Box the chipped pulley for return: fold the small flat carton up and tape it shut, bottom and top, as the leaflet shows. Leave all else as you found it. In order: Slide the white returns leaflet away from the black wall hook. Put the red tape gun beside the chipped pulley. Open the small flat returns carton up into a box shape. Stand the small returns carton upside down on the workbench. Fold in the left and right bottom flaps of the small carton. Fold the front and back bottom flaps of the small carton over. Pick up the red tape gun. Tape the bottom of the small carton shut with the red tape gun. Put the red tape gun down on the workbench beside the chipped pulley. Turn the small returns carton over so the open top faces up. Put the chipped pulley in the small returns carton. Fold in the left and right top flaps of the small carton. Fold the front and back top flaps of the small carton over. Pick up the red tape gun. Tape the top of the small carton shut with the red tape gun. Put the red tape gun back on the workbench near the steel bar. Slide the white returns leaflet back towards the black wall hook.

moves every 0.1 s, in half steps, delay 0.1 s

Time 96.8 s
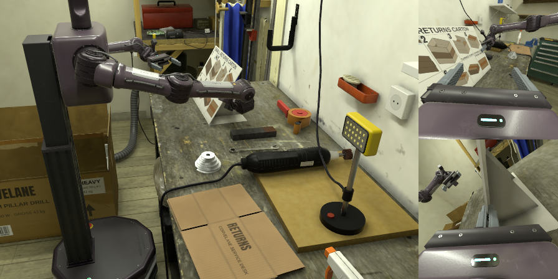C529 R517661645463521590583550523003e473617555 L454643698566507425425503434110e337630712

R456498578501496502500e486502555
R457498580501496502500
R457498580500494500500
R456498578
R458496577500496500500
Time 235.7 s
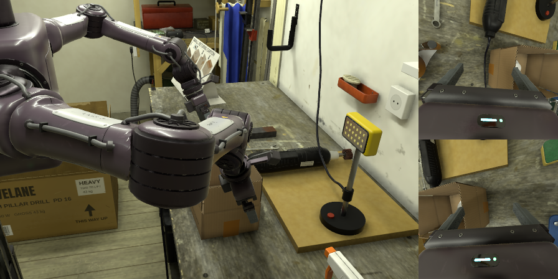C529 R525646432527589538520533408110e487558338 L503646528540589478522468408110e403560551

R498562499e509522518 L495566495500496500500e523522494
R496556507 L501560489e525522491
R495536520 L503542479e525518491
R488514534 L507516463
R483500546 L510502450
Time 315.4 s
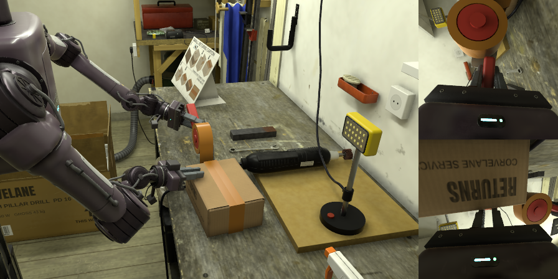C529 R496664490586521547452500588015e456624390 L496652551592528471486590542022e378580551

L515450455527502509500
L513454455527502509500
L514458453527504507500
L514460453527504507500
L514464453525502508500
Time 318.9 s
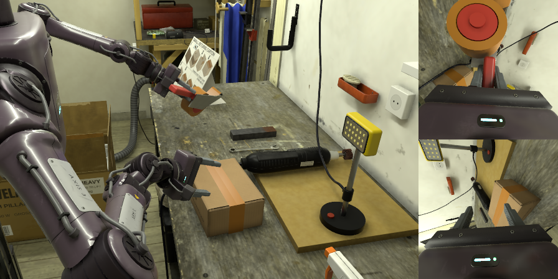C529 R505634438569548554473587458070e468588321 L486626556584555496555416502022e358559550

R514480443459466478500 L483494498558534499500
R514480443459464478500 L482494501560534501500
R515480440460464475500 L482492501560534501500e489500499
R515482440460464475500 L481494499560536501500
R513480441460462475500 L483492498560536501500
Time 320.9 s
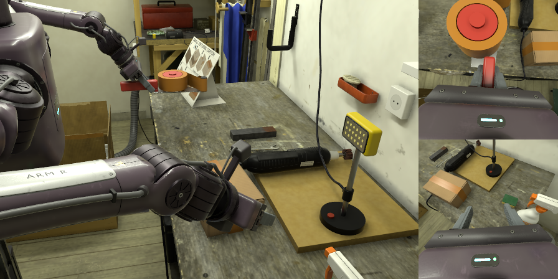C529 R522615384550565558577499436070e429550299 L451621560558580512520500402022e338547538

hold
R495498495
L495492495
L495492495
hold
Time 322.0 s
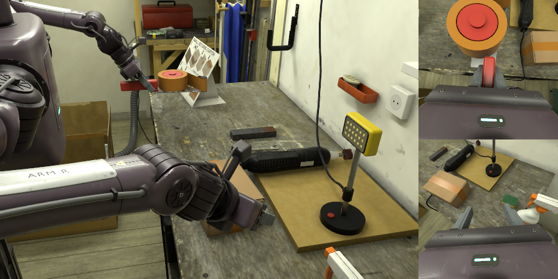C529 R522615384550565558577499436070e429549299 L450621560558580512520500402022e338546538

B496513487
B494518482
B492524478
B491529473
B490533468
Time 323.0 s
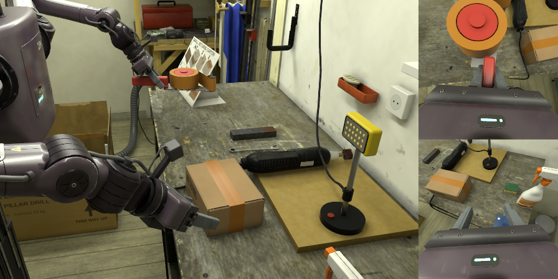C529 R492615383561564546561499421070e379549323 L460621570560580499499500400022e347546576

B483556446
B483559444
B482561441
B482563439
B482564438
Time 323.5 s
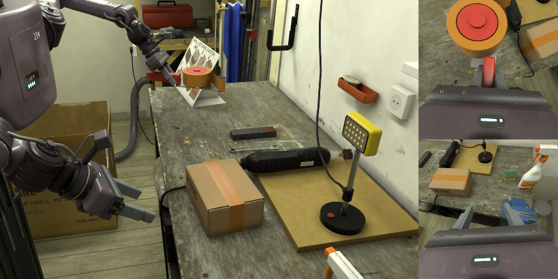C529 R463615389570564532542499409070e340550356 L473621579558580487477500403022e364546610

B481565438
B481566437
B481566436
B481566436
L498496501499500496500 B481565437
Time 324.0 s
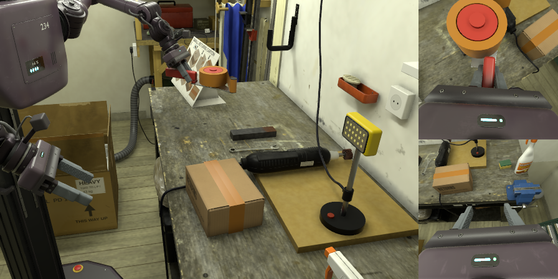C529 R437615402575564516522499402070e312550391 L487621584554580474457500410022e385546635

L498496501 B481564438
B482563440
B482561442
B483558444
B484555446
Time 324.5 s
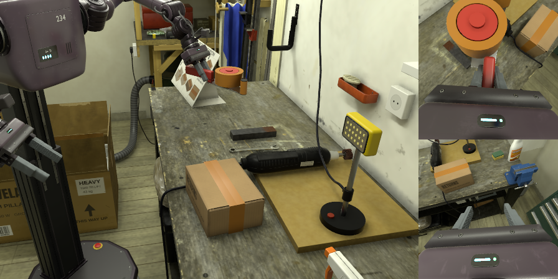C529 R409615423576565496496499400070e284550449 L504621587546580461435500424022e421546664

B484553449
B485549452
B486545456
B487541460
B488537465
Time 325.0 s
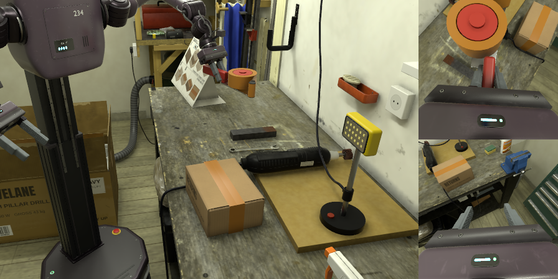C529 R395615441575565483479499402070e276550483 L516621587538580454423500436022e444546675

B490532469
B491527473
B493523478
B494518483
B496512488
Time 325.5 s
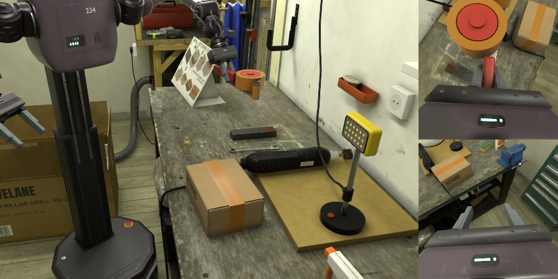C529 R387615455572565474468499405070e274550512 L525621585533580450416500446022e464546682

B497507493
hold
hold
hold
hold
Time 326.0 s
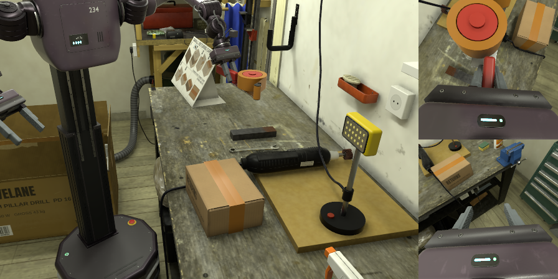C529 R385615457572565473466499406070e274550515 L525621584532580449415500447022e466546682

hold
hold
L497498503
R496506501e501508498 L497504503e501510498
R496518501e501520498 L498512501e502518499
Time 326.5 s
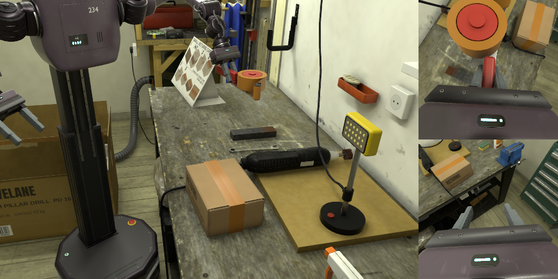C529 R385615457572565473466499406070e274549515 L525621584532580449415500447022e466546682

R498528501e501530498 L498522499e501528498
R498536501e501538498 L498532501e499538498
R496544501e501542498 L499540502e499544498
R496550501e503542495 L499546502e503540497
R497544503e503538495 L496540501e503536497
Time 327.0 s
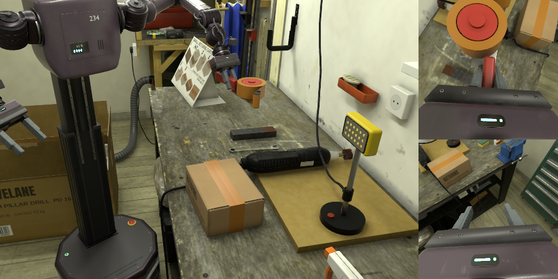C529 R385623457572565473466499406070e274558515 L526630584532580449415500447022e466554682

R498530501e501534498 L496528501e499534498
R498532501e501536498 L496528501e499536498
R496538501e501540498 L497534503e499538498
R498536501e501540498 L498534501e502538499
R498530501e501534498 L499528502e499534498
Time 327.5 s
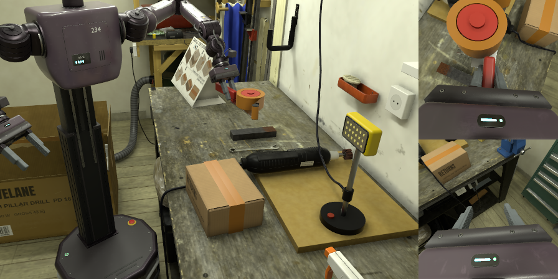C529 R385636457572565473466499406070e274570514 L525642585532580449415500447022e466566682

R499530502e502534499 L498526501e500534500
R497534503e500538500 L498530501e499534498
R496538501e501540498 L498534501e499540498
R496542501e501542498 L497538503e500542500
R498534501e501538498 L498530501e500536500
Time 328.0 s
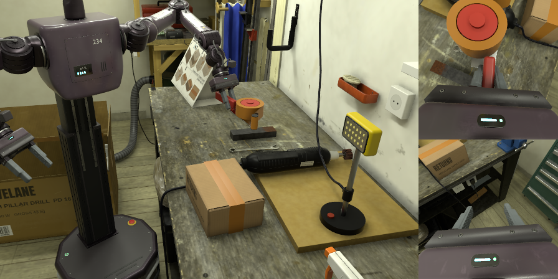C529 R385646457572565473466499406070e274580514 L525652584532580449415500447022e466577682

R498530501e501534498 L498528501e499534498
R497538503e501538498 L499534502e499538498
R499536502e501540498 L497534503e499540498
R498536501e501540498 L498532501e499536498
R498538501e501542498 L498534501e499538498
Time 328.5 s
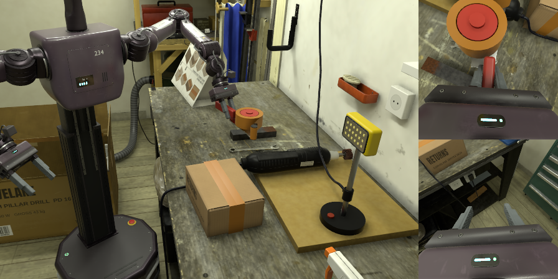C529 R385656457572564473466499406070e274590514 L525662584532580449415500447022e466587682

R496540501e501544498 L498538501e500544500
R497536503e499538498 L498532501e500540500
R498530501e501532498 L499526502e500532500
R498524501e501530498 L499520502e498530501
R498516501e501530502 L498512501e498528501
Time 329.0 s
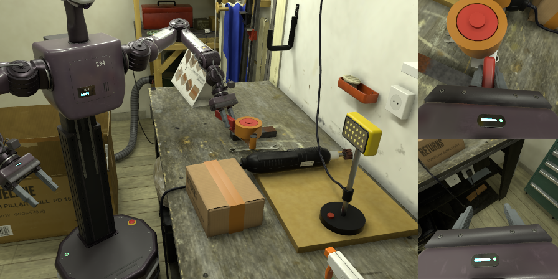C529 R385665457572564473466499406070e274598514 L525671584532580449415500447022e466595682

hold
hold
hold
hold
hold
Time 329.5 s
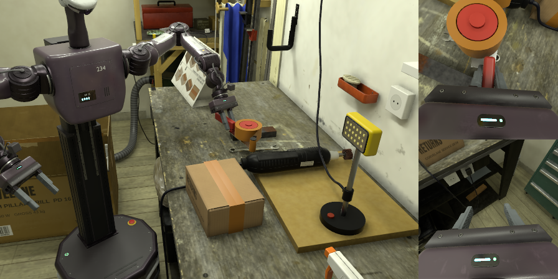C529 R385667457572564473466499406070e274602515 L525673584532580449415500447022e466598682

hold
Le499520502
Le497532505
Le501532504
Le499534504
Le499538504
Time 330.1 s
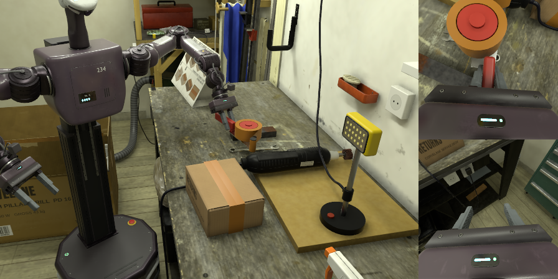C529 R385667457572565473466499406070e274602515 L525673585532580449415500447022e466605684

Le502534501
L497498503e499536502
Le501542502
Le500534500
Le499538498
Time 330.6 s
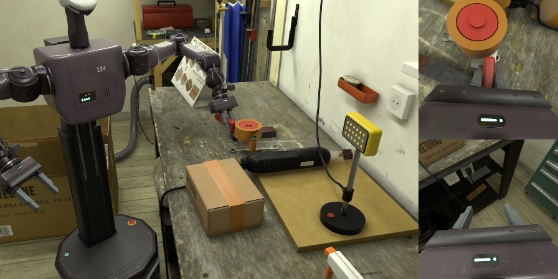C529 R385667457572565473466499406070e274602515 L525673584532580449415500447022e466611684

Le499546498
Le499550498
L499496502e497580495
L510496514e493578498
L526496526e493550498
L544498548e488516503
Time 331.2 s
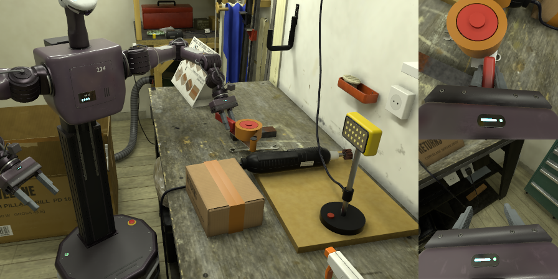C529 R385667457572565473466499406070e274602515 L526673586532580449415500447022e465620684

L559500567e489502505
L567498575497500497500e493498504
L570498577e502498499
L570496577e509498496
L569498575497500497500e513492495
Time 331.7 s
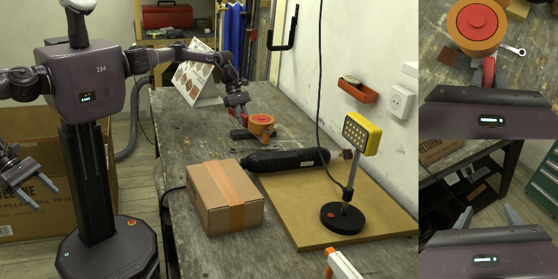C529 R385667457572565473466499406070e274602515 L543674603531580449415500448022e463621685

R496500501 L569500575e521486492
L570500577e526488487
L570498577499500496500e532488481
L569498575e537484476
L567500575499500496500e545484467
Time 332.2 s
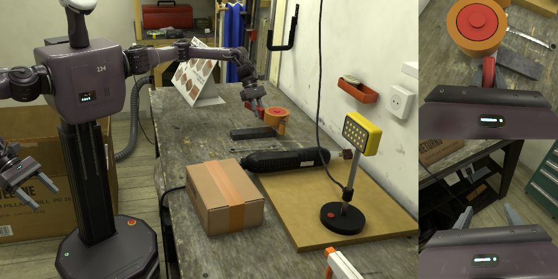C529 R385667457572565473466499406070e274602515 L565675626531579447414499449022e472617680

Re504500499 L567498575e553482457
L556494562
L535502545499498498500
L531492533
L528498534
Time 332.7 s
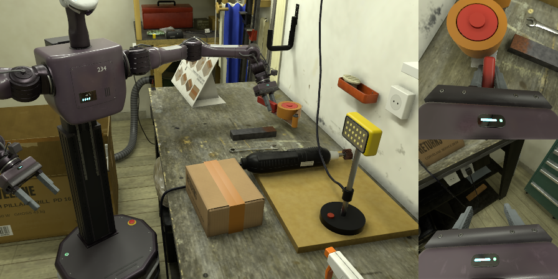C529 R385667457572565473466499406070e274602515 L580676642531579447414500449022e484613668

L527506532
L533516533e565508392
L538520533e550522406
L539520529e519534456
L523530523e499534496
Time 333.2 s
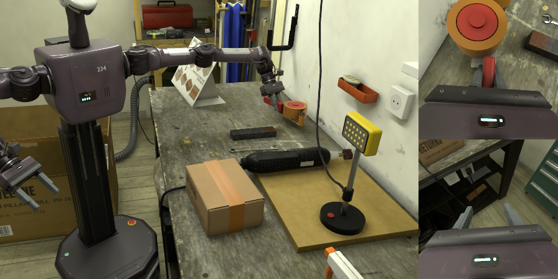C529 R385667457571565473466499406070e274602515 L589680649532578447414500449022e496615650

L512536515e494532510
L511530510e491536506
L507522504e496552491
L501510502e496546493
Re501504498 L495502503e497522503
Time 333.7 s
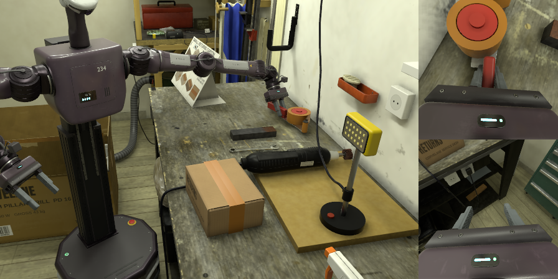C529 R385667457572565473466499406070e274602515 L594689652531579447414500449022e495626647

Le502502506
hold
hold
hold
hold
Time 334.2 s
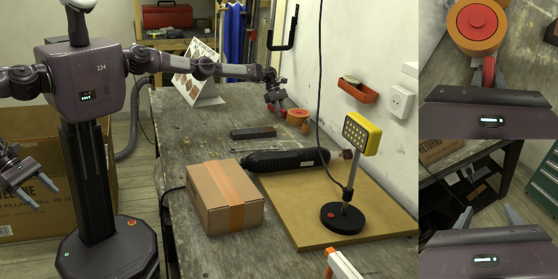C529 R385667457572565473466499406070e273602515 L594690653531579447414500449022e495629647

L496492499
L498490499
L497492497498502499500e500500500
Re501502498 Le500496506
hold
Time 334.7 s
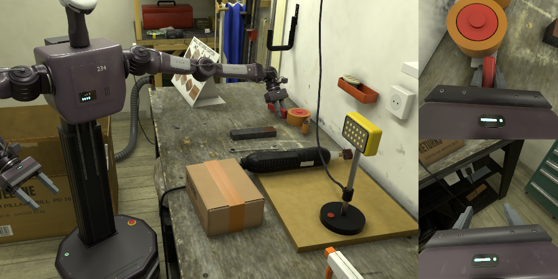C529 R385667457571565473466499406070e273602515 L594690652531579447414500450022e495629646

hold
L496498501
L496502499500500500540
L496500499500500500540
L496498499499500498540
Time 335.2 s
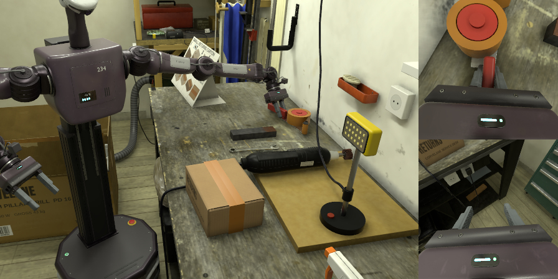C529 R385667457572565473466499406070e274602515 L594690652531579448414500449022e495628647

L496498499498500499540
L496498499498500499540
hold
hold
hold
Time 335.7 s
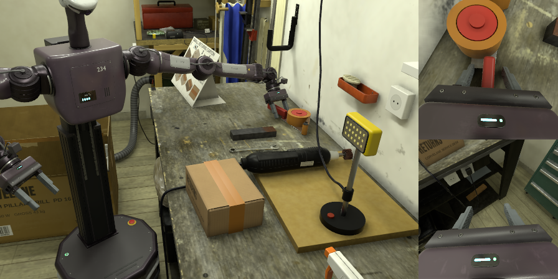C529 R385667457572565473466499406070e274602515 L594691652531579447414500449065e495628648

L499496502
L501494512499494496500e504496491
L497490521495488495500e508488490
L489488530490482494500e502482506
L486484541488476493500e493478522
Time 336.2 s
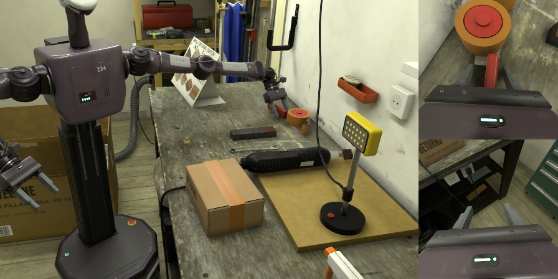C529 R385667457572565473466499406070e274602515 L594689657539575447419501442066e495626648

L486484541488476493500e492484525
L491488536490482492500e495494520
L503492526495486495500e494502508
L512496522497488497500e496504507
L517498516497490497500
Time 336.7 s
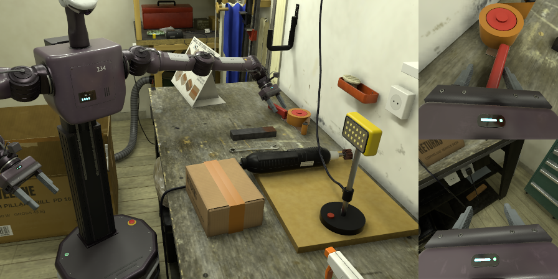C529 R385667457572565473466499406070e274602515 L594687665552568448430500429066e493625652

L517496518497490497500
L517496516497490497500
L516498514497490497500
L508498508
L501498502499498498500
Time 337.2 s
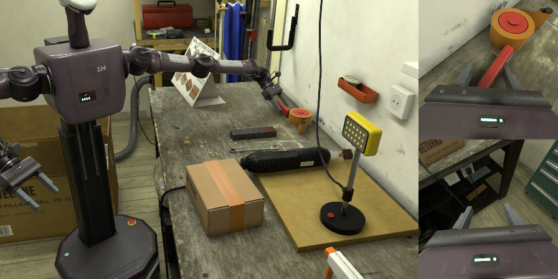C529 R385667457572565473466499406070e274602515 L599687669557566451436499424066e492627653

hold
hold
hold
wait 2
L498500501
hold
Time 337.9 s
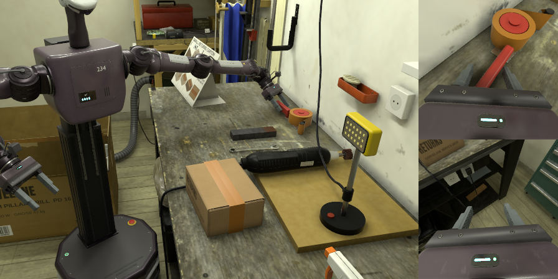C529 R385667457572565473466499406070e274602515 L599687669558565451436500423066e492628653

hold
hold
Le501496504
Le494490518
Le491486527
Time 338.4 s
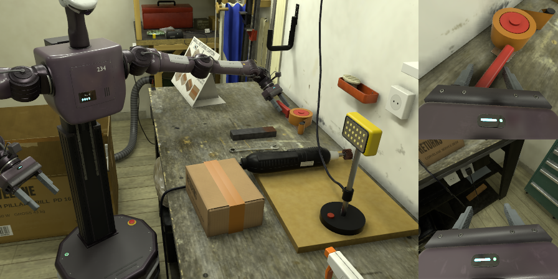C529 R385667457572565473466499406070e274602515 L599688669558565451436500423066e492627654

Le489486528
Le489490521
Le491492519
hold
Le493494514
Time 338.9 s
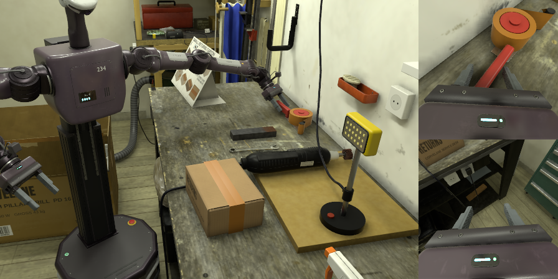C529 R385667457572565473466499406070e274602515 L599688669558566451436500423066e489625660

hold
hold
Le496496507
L496496499e494496508
L492486500e489484520
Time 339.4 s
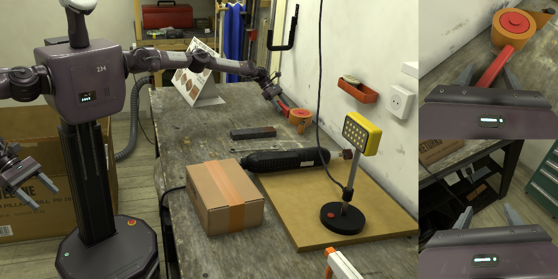C529 R385667457572565473466499406070e274602515 L599687669558565451436500423066e488624662

L487474499e485470522
L484456496
R500500500 L484442486
R519496503 L483444459e498418501
R542490510 L482454430e498398492
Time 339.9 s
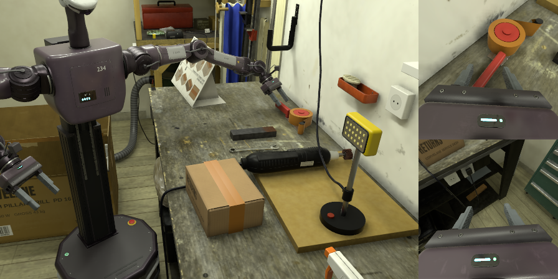C529 R386667457572565473466499406070e274602515 L596678667558566452436500423066e486614666

R557486514501496498500 L481456420
R564484516505492497480 L479460412
R569482519511488493500 L478456409
R570482521513484493500 L472458408498504501500
R568482523514480490500 L462460411498512501500
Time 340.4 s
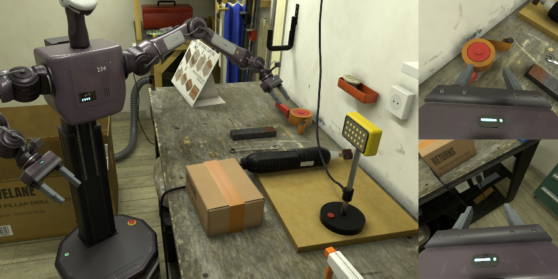C529 R406663462576563484475507404069e282610500 L591666641558565451435500424066e484584659

R568480523514480490500 L452464413498518499500
R568480521514482490500 L443468416496520499500
R568480521514482490500 L435472420494520500500
R566482522514480490500 L430474423494520500500
R566482522514480490500 L427474426495520497500
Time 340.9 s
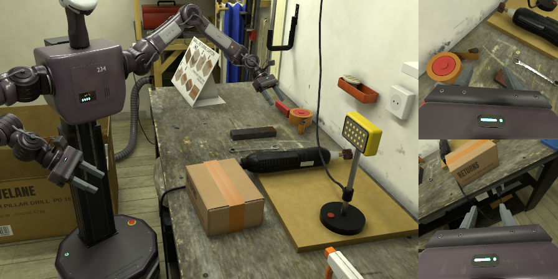C529 R425658468582556507494522403050e296618487 L575658618549563439423498436066e478570654

R566482522514480490500 L425474427495520497500
R568480521514482490500e567518464 L425476427494520500500e481466482
R566480522514482490500 L425476427493520498500
R566480522514482490500 L423478429493520498500
R566480522514482490500 L419480435493520498500e470482512
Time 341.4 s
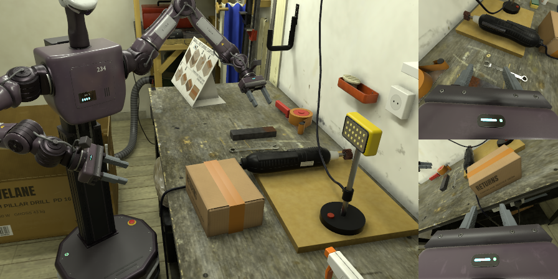C529 R444653474583546530514534407050e314624478 L555652598538558428413497451066e471560651

R565480520514480490500 L414480442493520496500e462494537
R564480522514480490500 L408482450493520496500e456502551
R564478522514482490500 L402486458493520498500e455508555
R565478520512482491500 L398488467493520498500e455512555
R565480520513482493500 L398490473493518496500e455512549
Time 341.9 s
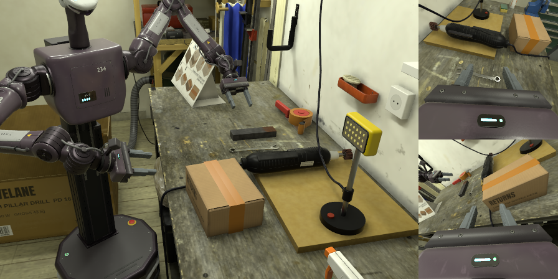C529 R463648479579534551534544417050e335626474 L530648585526552419405498468066e458560664

R565480520514482492500 L396492474493518496500e458510538
R563480521514482490500 L396492476493518496500
R559482520512484491500 L396492476493518496500
R554482515509488494500 L401492476493516498500e463502518
R542486512 L419494482496510499500e466506519
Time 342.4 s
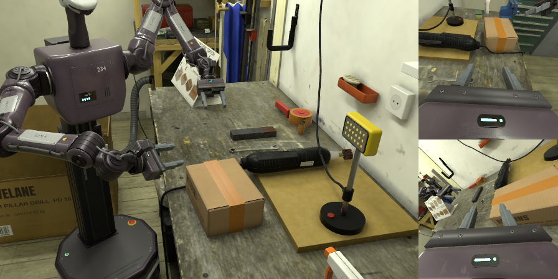C529 R481643484572521566550550430050e359624476 L503646577515545412401500483066e446560670

R529488509 L444494490e482492496
R514494505 L470498496e499486488
L487498497e506496492
hold
L498498501
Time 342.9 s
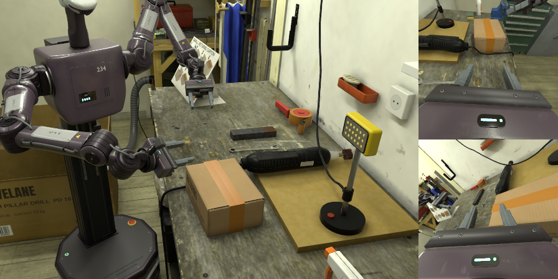C529 R485642485572521566550550430050e364623477 L495646576514545412401500485066e443558669

hold
hold
hold
R496496501502500499500
hold
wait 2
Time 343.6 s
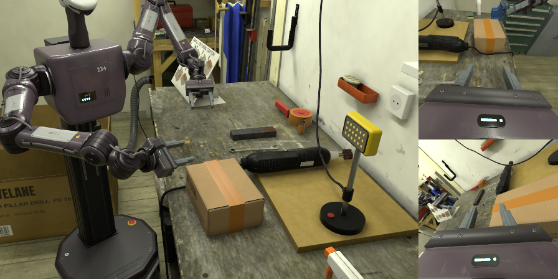C529 R485641485572521566550551430050e364623477 L496646576513545412401500485066e443558669

B500500503
B500500509
B500500518
B500500526
B499500533
B499500540
